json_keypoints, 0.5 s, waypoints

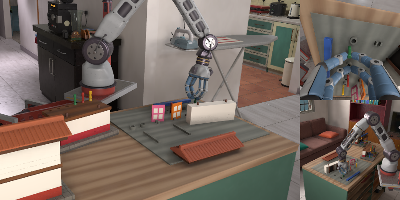R 730 111 59, -9 -25 -96, 94 -35 0, 6, tips 19 -11 146, 18 10 146, -18 7 144, -18 -5 144. Base. Camera 1217 -1428 603, -39 86 -34, 90 43 5
{"arm": {"points": [741.1, 140.3, 174.3, 718.1, 115.1, 58.6, 742.1, 106.3, 58.6], "thumb": [18.6, -11.5, 146.0], "index": [18.4, 10.0, 146.1], "middle": [-18.4, 7.2, 143.8], "ring": [-18.4, -4.9, 143.5]}, "base": [0.0, 0.0, 0.000]}

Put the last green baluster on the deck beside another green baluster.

{"arm": {"points": [740.2, 140.0, 185.3, 719.8, 113.8, 69.5, 738.6, 106.9, 69.5], "thumb": [18.6, -2.7, 143.2], "index": [18.4, -2.8, 140.5], "middle": [-18.4, 0.2, 141.5], "ring": [-18.4, 2.1, 141.1]}, "base": [-0.1, 0.0, 0.000]}
